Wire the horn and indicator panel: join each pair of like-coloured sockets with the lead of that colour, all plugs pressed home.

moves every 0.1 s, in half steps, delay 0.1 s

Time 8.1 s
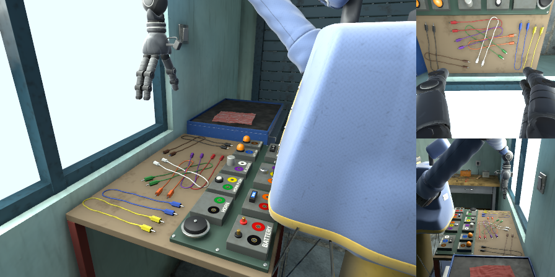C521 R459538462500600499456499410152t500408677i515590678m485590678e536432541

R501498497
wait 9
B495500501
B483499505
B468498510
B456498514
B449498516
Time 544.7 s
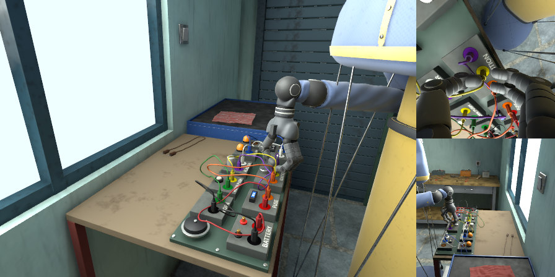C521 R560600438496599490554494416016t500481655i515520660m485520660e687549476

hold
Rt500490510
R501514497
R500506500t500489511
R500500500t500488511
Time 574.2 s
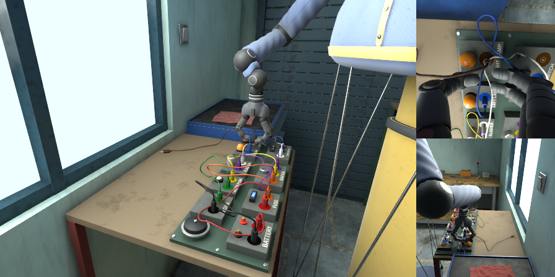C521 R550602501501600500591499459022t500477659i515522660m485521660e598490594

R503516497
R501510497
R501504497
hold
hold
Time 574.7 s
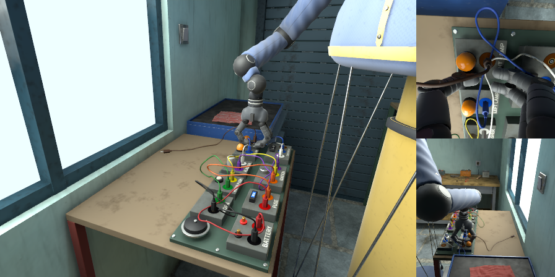C521 R550605501501600500591499459023t500476659i515522660m485522660e599492594

R501500497
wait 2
R502502499
hold
R503502497
Ri500500501
hold
Ri500500501
Rt500504501i500496501m500496500
R504500498499500503500m500495500
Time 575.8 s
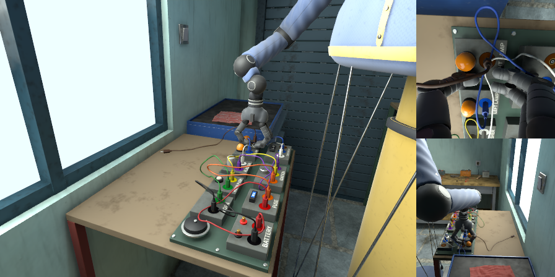C521 R550606501500600500591500459022t500477658i515521660m485521660e599492593

R504498498499498503500t500504500i500495500m500495500
R505498497t500503500i500495500m500495500
R508500494t500503500i500495500m500495500
R512498492t500503500i500496500m500495500
R516498492t500503501i500496501m500495500
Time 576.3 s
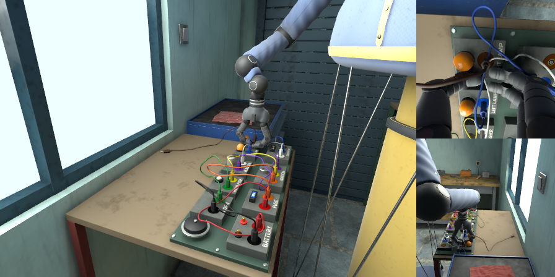C521 R551605501499600500592501460008t500483658i515514660m485513660e600491594

R519498493t500504500i500496500m500495500
R521496493t500504500i500496500m500495500
R524496491t500505500i500495500m500495500
R527492492t500505500m500495500
R520484495t500505500i500495501m500495500
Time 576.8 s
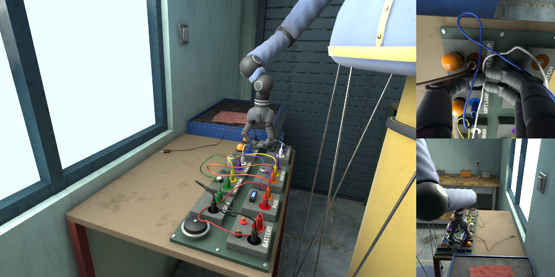C521 R557605499499600500592501460000t500488659i515507660m485506661e602490595

R511482499t500505499i500495500
R504486498t500505499
R501490497t500501499i500499499
Rt500509494i500493496m500491495
Rt500517488i500487491m500485490
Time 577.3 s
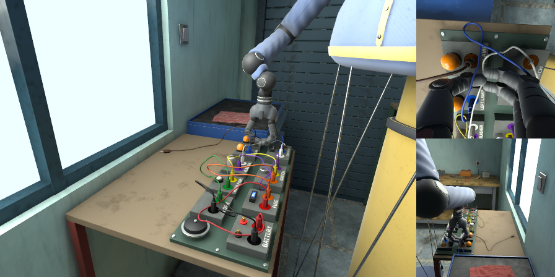C521 R558602500499600500592501460000t500490660i515504660m485505661e601487596

Rt500522483i500482488m500481486
hold
Ri500487491
hold
R493496499
R484494499501502497500
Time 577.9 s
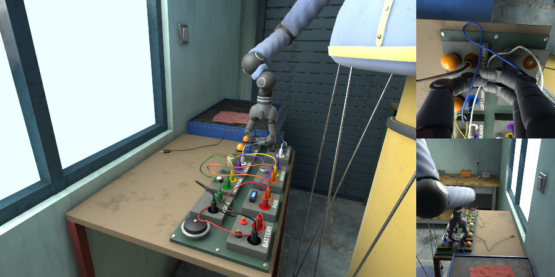C521 R557602500499600500592501460000t500492659i515499658m485505661e601488596

R480494500
R480496500
R485498500
R492498502m500481487
R496496502t500512489i500496495m500489491
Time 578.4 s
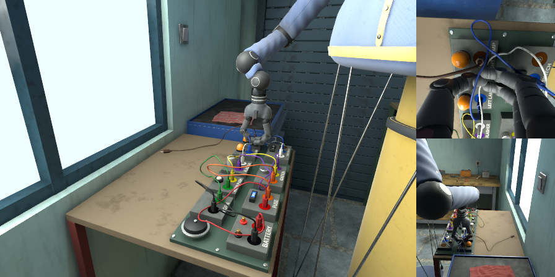C521 R552602500501600500591499459000t500492659i515499658m485505661e598490595

R497496499t500496497i500512501m500506497
R497498497t500484501i500523502m500517499
R497498497t500481502m500520501
R497496499i500515502
R497496499t500495500m500506501
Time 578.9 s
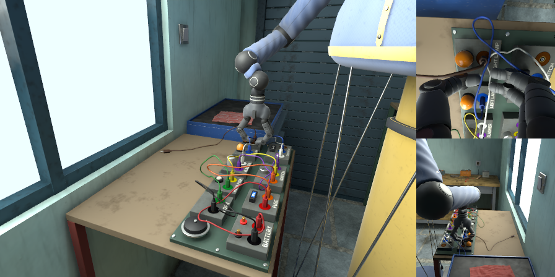C521 R551601501501600500591499459024t500475659i515521660m485523660e598490594

R497494499
R497492499
R500490500
R502488499e492474512
R501484497e486468513
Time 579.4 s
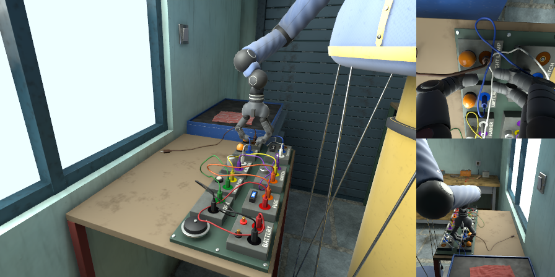C521 R550600501500600500591500459026t500475659i515523660m485524660e596488595

R501482497e487472510
R503486497e492476510
Re499484507
hold
hold
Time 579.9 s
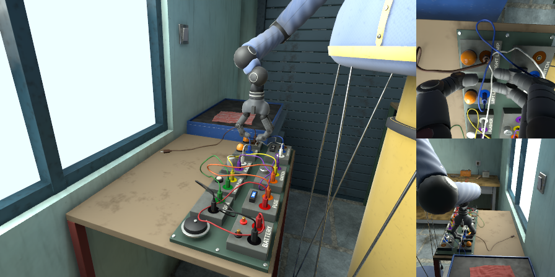C521 R550598501501600500591500459026t500475659i515523660m485524660e594485596

hold
R503492501500488500500t500503499i500499499m500498499
R506488504499476498500t500509496i500494497m500493497
R508490507497462499500t500503499i500499500m500498499
R509496509497448497500t500507497i500494498m500494498
R509496514497440497500t500498503i500499502m500500502
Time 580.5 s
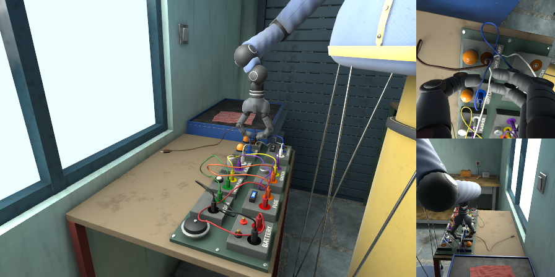C521 R551596503502600499598498482017t500480656i515521658m485520658e594480598

R509496514497438497500t500502500i500497500m500497500
R509496514496436495500t500497502i500502501m500502501
R507496515496434495500t500498501i500501501m500501501
R507496515497434497500
R506496513497434497500
